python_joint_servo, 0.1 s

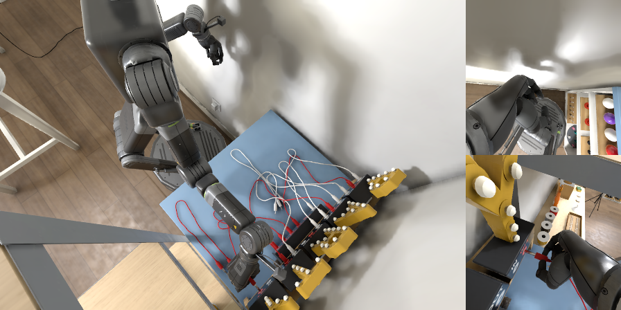R joints 5 21 66 92 -27 -90 91, 121 -742 100, 25 -32 -91, -89 -44 -10, 2, tips 18 34 106, 18 57 108, 6 45 63, -10 42 56, -22 42 51. L joints -16 12 -18 141 5 -100 89, 260 114 110, 3 -64 -77, -54 -66 53, 8, tips 18 -31 106, 18 -63 108, 7 -44 74, -10 -41 66, -21 -39 60. Torso joints 362. Base. Camera 77 -608 940, 13 33 -94, 96 -30 3
right.servo_j([0.081, 0.368, 1.143, 1.599, -0.465, -1.565, 1.595])
right.gripper.move(0.002)
right.move_thumb(0.018, 0.034, 0.106)
right.move_index(0.018, 0.057, 0.108)
right.move_middle(0.006, 0.045, 0.063)
right.move_ring(-0.010, 0.042, 0.056)
right.move_little(-0.022, 0.042, 0.051)
left.servo_j([-0.272, 0.210, -0.312, 2.453, 0.087, -1.747, 1.547])
left.gripper.move(0.008)
left.move_thumb(0.018, -0.031, 0.106)
left.move_index(0.018, -0.063, 0.108)
left.move_middle(0.007, -0.044, 0.074)
left.move_ring(-0.010, -0.041, 0.066)
left.move_little(-0.021, -0.039, 0.060)
torso.move(0.362)
base.move(0.000, 0.000, 0.000)

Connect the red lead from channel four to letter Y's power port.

right.servo_j([0.084, 0.375, 1.143, 1.590, -0.465, -1.564, 1.595])
right.gripper.move(0.000)
right.move_thumb(0.019, 0.042, 0.102)
right.move_index(0.020, 0.047, 0.102)
right.move_ring(-0.010, 0.042, 0.057)
right.move_little(-0.021, 0.041, 0.052)
left.move_index(0.018, -0.064, 0.108)
left.move_middle(0.007, -0.043, 0.074)
left.move_ring(-0.010, -0.040, 0.065)
